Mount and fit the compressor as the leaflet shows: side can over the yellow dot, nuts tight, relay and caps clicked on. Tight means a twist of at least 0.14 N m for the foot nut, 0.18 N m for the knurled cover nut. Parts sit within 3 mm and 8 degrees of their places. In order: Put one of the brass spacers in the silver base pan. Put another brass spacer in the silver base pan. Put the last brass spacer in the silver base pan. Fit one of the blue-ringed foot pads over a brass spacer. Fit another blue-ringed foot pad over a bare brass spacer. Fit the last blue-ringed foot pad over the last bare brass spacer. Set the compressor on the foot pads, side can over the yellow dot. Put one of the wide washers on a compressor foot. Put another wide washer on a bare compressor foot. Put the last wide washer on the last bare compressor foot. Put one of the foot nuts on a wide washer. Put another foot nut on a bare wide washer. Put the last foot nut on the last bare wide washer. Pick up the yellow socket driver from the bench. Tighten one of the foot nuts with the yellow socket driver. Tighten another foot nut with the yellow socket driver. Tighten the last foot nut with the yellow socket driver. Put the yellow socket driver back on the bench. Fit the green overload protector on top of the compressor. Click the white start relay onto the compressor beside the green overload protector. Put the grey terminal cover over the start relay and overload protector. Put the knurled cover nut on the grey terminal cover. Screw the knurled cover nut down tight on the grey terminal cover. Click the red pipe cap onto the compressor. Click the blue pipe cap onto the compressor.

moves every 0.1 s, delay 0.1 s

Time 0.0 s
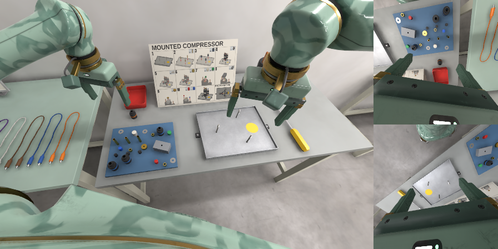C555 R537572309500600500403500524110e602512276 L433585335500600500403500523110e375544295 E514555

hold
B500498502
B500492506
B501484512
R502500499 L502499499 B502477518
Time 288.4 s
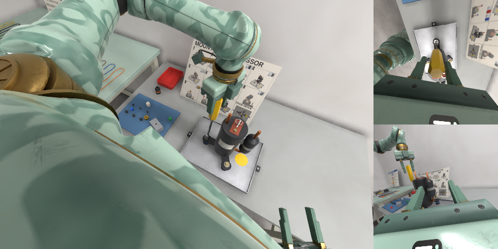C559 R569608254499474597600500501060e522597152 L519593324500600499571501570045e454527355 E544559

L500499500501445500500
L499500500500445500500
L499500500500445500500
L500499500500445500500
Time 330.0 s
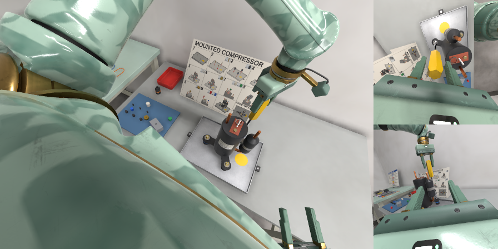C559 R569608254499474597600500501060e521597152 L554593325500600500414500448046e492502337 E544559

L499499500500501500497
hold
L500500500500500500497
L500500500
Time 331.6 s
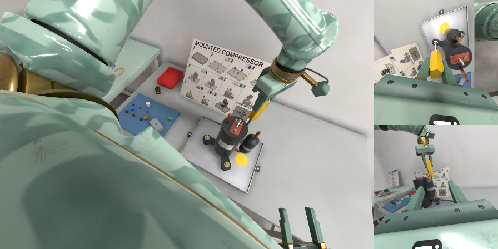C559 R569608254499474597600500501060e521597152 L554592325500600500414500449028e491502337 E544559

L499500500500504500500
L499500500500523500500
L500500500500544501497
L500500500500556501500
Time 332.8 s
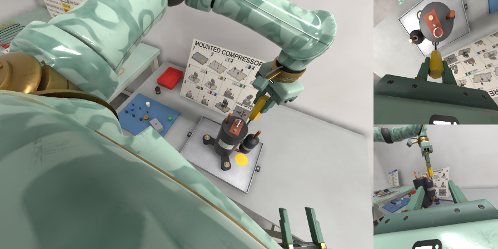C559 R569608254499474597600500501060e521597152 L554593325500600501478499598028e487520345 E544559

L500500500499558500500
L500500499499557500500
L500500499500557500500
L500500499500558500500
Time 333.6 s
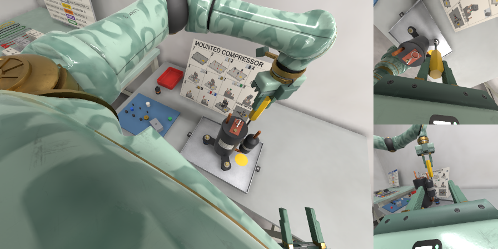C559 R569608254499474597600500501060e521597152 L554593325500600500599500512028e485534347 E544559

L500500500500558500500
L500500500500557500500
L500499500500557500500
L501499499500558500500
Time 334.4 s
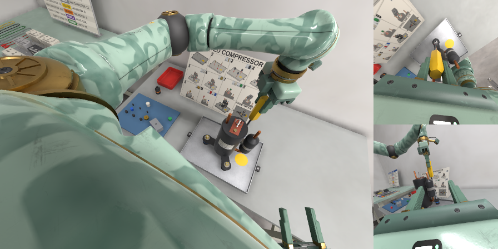C559 R569608254499474597600500501060e521597152 L554593325499600501501501400028e486547346 E544559

L500499499499558500500
L500499499500557500500
L500499499500553500500
L500499500500534499500
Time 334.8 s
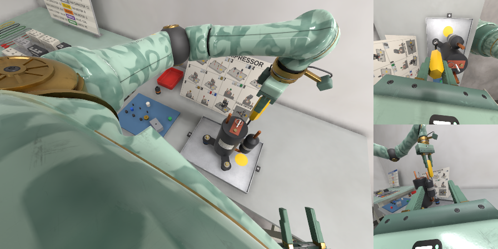C559 R569608254499474597600500501060e521597152 L554593325499600501427500432028e486553344 E544559

L500499500499513499500
hold
hold
L500499499500500500517
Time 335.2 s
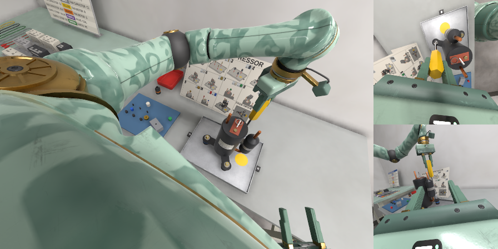C559 R569608254499474597600500501060e521597152 L554593325500600500414500448028e487555343 E544559

hold
hold
hold
L500500500500497499500
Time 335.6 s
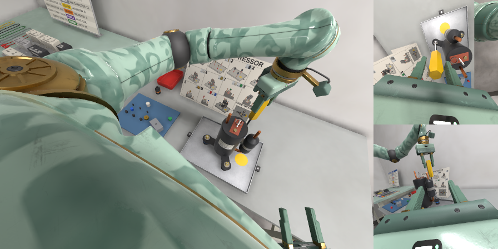C559 R569608254499474597600500501060e521597152 L554592325500600500414499448045e487555343 E544559

L500500500500478499500
L499500499500458500500
L499500500500448500500
L500500500500447500500e499487504
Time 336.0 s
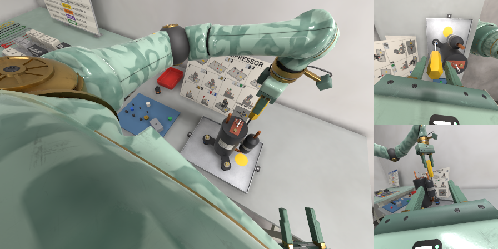C559 R569608254499474597600500501060e521597152 L554593324500600500441500419045e486553344 E544559

L500499500500446500500
L500499500500446500500
L499499500500446499500
L499500500500446499500
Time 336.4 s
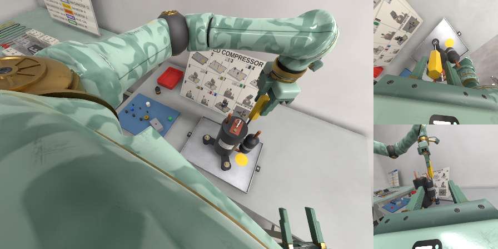C559 R569608254499474597600500501060e521597152 L554593325500600500515500401045e486547346 E544559

L499500500500446500500
L500499500500446500500
L500499500500446500500
L500499500500446500500
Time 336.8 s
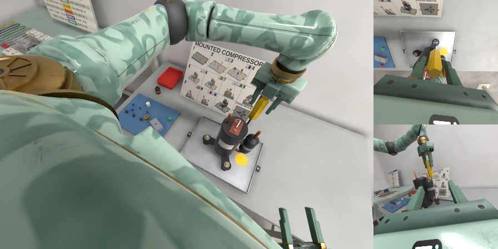C559 R569608254499474597600500501060e521597152 L554593325500600500581500441045e485540347 E544559

L500499500500446500500
L500500499500446499500
L499500499500446499500
L499499500500446500500
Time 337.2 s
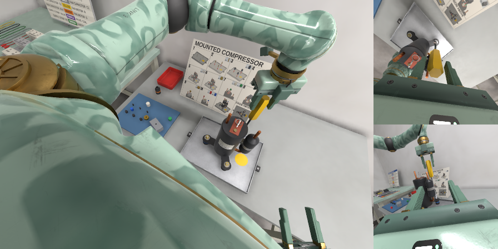C559 R569608254499474597600500501060e521597152 L554593325500600500599500516045e485533347 E544559

L500499500500446500500
L500500500500447500500
L499500500500447500500
L499499500500447500500
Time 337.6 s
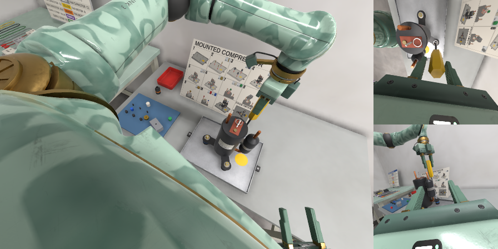C559 R569608254499474597600500501060e521597152 L554593325500600501559500581045e486527347 E544559

L500499499500446499500
L500499500500446499500
L500499500500446500500
L499499500500446500500
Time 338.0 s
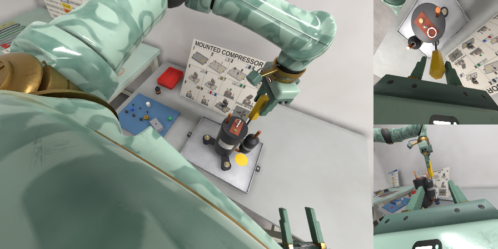C559 R569608254499474597600500501060e521597152 L554593325500600501485500599045e487520346 E544559

L499500500500446500500
L500500500500446499500
L500499500500446499500
L499499499500446500500
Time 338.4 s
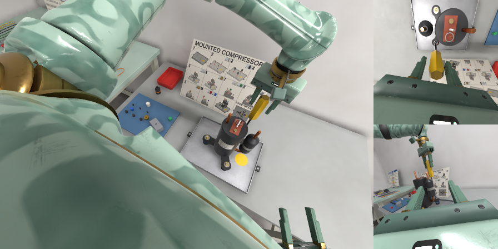C559 R569608254499474597600500501060e521597152 L554593325500600500419500559045e488514343 E544559

L499499500500446500500
L500500500500447500500
L500500500500447499500
L500499500500450499500
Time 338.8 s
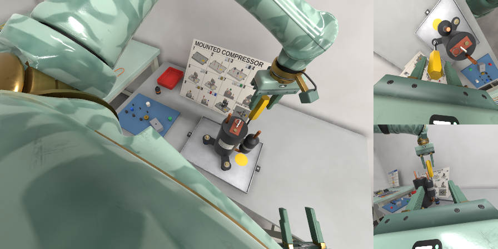C559 R569608254499474597600500501060e521597152 L554593325500600500401500484045e490507340 E544559

L499499500500468500500
L500499500500487500500
L500500500
hold
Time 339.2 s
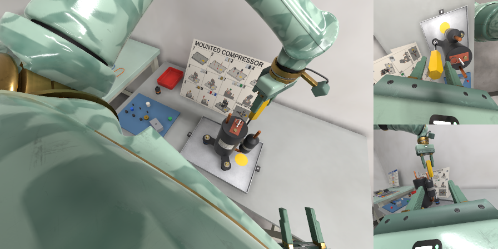C559 R569608254499474597600500501060e521597152 L554593325500600500415500448045e492502337 E544559

L499500500500501500500
L500499500500501500497
hold
L500500500500500500497
L499500500500500500497
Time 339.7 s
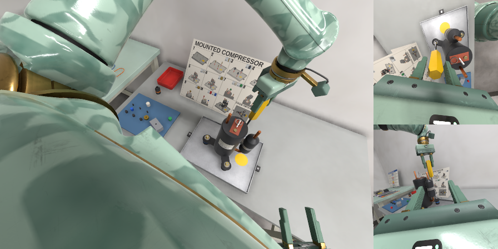C559 R569608254499474597600500501060e521597152 L554593325500600500414500449042e491502337 E544559

L499500500500500500497
L500499499500500500497
L500499499500500500497
L500500500500500500497
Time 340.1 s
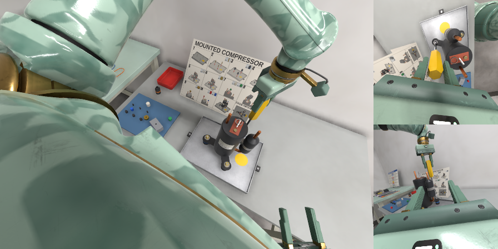C559 R569608254499474597600500501060e521597152 L554593325500600500414500448036e491502337 E544559

L500500500500500500497
L500500500500500500497
L499499500500500500497
L499499500500500500497
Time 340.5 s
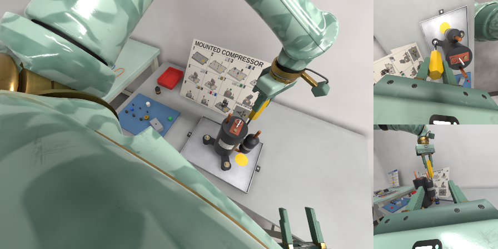C559 R569608254499474597600500501060e521597152 L554593325500600500414500448030e492502337 E544559

L500500500500500500497
hold
L500500499500500500497
hold
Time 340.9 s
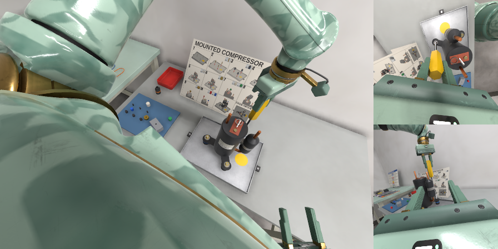C559 R569608254499474597600500501060e521597152 L554593325500600500414500448028e492502337 E544559

L499500500500504500500
L499500500500522500497
L499500500500542501500
L500500500500552501500
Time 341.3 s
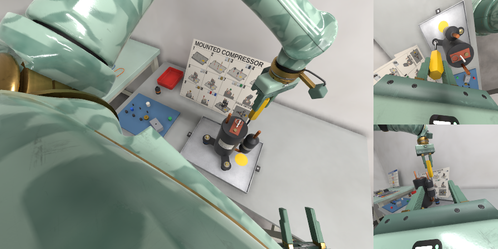C559 R569608254499474597600500501060e521597152 L554593325500600500409500459028e491504338 E544559

L500500500499554501500
L500500499499554500500
L499500499499554500500
L500500499500554500500
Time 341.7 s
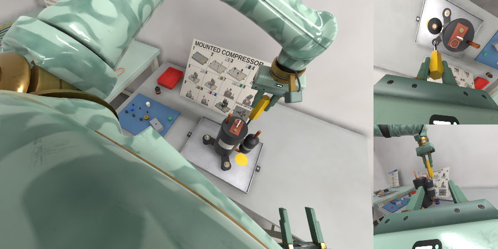C559 R569608254499474597600500501060e521597152 L554593325500600500410500544028e489511342 E544559

L500500500500555500500
L500500500500554500500
L500499500499554500500
L500499499499554500500
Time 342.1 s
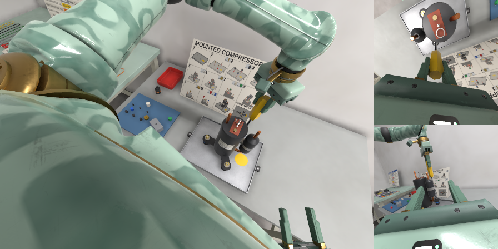C559 R569608254499474597600500501060e521597152 L554593325500600500468500595028e487519345 E544559

L500499499500554500500
L500499499500554500500
L500499499499555500500
L500499499499554500500
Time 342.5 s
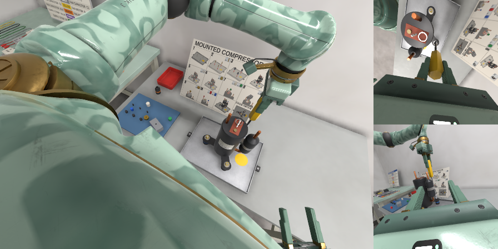C559 R569608254499474597600500501060e521597152 L554593325500600501545500589028e486526347 E544559

L500499499500554500500
L500499499500554500500
L500499499500554500500
L500499499500554500500
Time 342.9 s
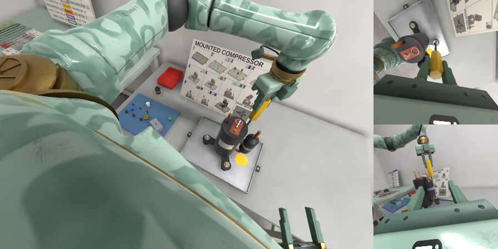C559 R569608254499474597600500501060e521597152 L554593325500600500595500531028e485532347 E544559

L500499500500555500500
L500499500499554500500
L500499499499554500500
L500499499500555500500
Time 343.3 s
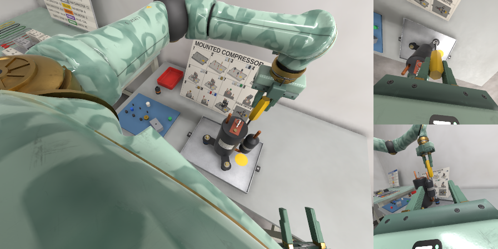C559 R569608254499474597600500501060e521597152 L554593325500600500589500455028e485538347 E544559

L500499499500555500500
L501499499500554500500
L500499499500554500500
L500499500499554500500
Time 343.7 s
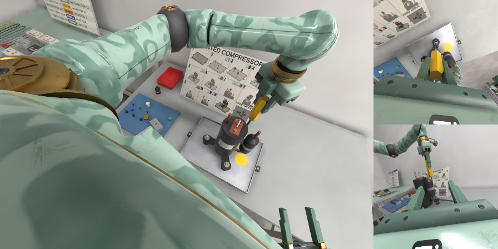C559 R569608254499474597600500501060e521597152 L554593324499600501530501405028e486544346 E544559

L500499500499554500500
L500499499499554500500
L500499499500554499500
L500499499500554500500
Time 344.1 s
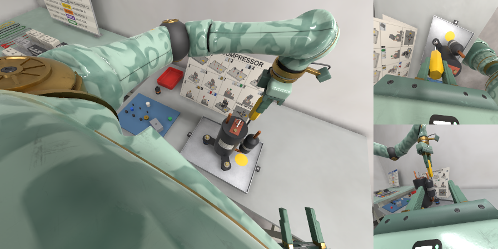C559 R569608254499474597600500501060e521597152 L554593325499600500453500412028e486550345 E544559

L500499500500551500500
L500499500500532500500
L500499500500512499500
hold
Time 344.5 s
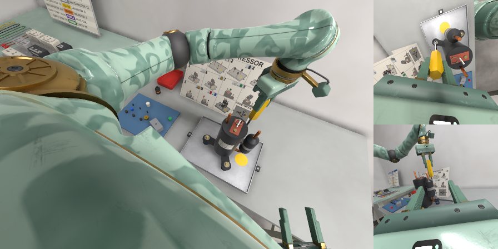C559 R569608254499474597600500501060e521597152 L554593325499600500413500451028e487555343 E544559

hold
L500500499500500500517
hold
hold
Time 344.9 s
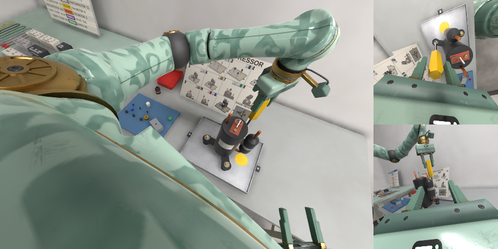C559 R569608254499474597600500501060e521597152 L554593325499600500412500452045e487556343 E544559

L500499500
L500499500500496499500
L500500500500478499500
L499500500500458500500e498491504
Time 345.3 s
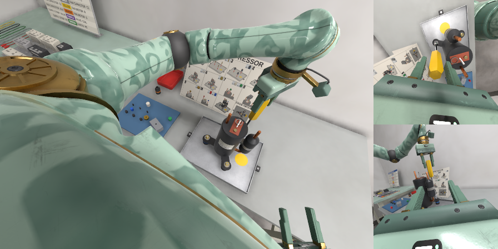C559 R569608254499474597600500501060e521597152 L554593324500600500415500448045e486556343 E544559

L499499500500448500500
L500500500500446500500
L500500500500446499500
L500499500500446499500
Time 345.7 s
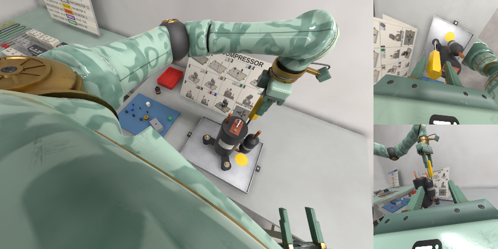C559 R569608254499474597600500501060e521597152 L554593325500600500473500404045e486550345 E544559

L499499500499447500500
L499499500499446500500
L500500500500446500500
L500499499500446500500
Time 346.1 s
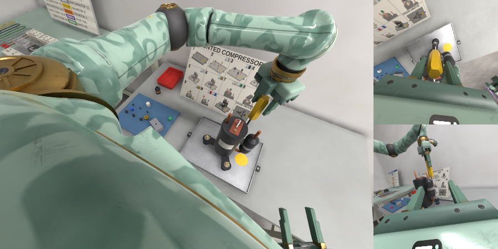C559 R569608254499474597600500501060e521597152 L554593325500600500540500408045e485544347 E544559

L500499499500447500500
L499499500500447499500
L499500500500446500500
L500500500500446500500e501489500
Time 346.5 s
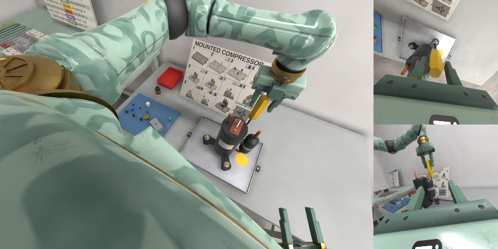C559 R569608254499474597600500501060e521597152 L554593325500600500596500473045e485537347 E544559

L500499500500446500500
L500499500500446500500
L499499500500446500500
L500500500500447500500
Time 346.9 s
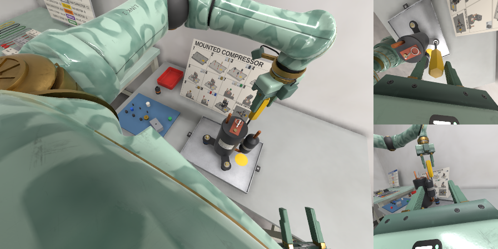C559 R569608254499474597600500501060e521597152 L554593325500600500587500549045e485531347 E544559

L500500500500447500500
L500499500500446500500
L499499499500446500500
L499499499500446500500
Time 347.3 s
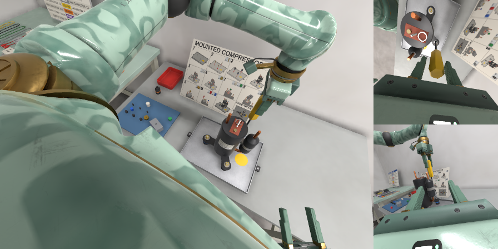C559 R569608254499474597600500501060e521597152 L554593325500600500527500596045e486525347 E544559

L499499500500446499500
L500499500500446499500
L500500500500446500500
L500500500500446500500
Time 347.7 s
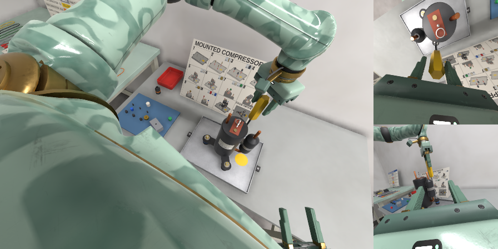C559 R569608254499474597600500501060e521597152 L554593325500600500460500592045e487518345 E544559

L500500500500446500500
L499499500500446500500
L499499500500447500500
L499499500500447500500
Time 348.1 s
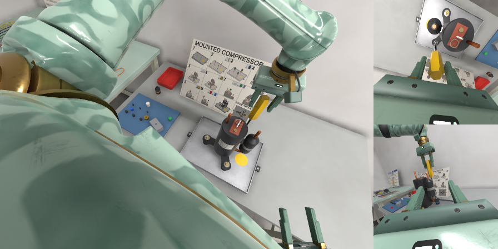C559 R569608254499474597600500501060e521597152 L554593325500600500404500527045e489511342 E544559

L500500500500446500500
L500499500500449499500
L500499500500468499500
L499499500500488500500
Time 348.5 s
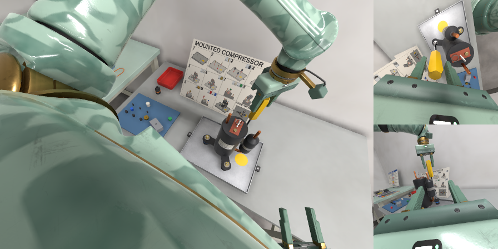C559 R569608254499474597600500501060e521597152 L554593325500600500410500456045e491505339 E544559

hold
hold
L500500499500501500497
hold
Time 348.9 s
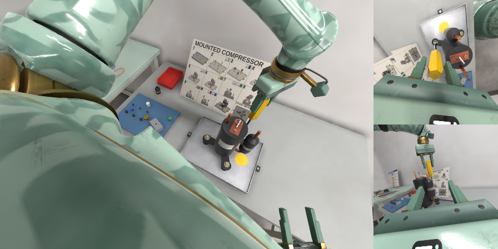C559 R569608254499474597600500501060e521597152 L554593325500600500412500452043e491504338 E544559

L500500500500500500497
hold
L500500500500500500497
hold
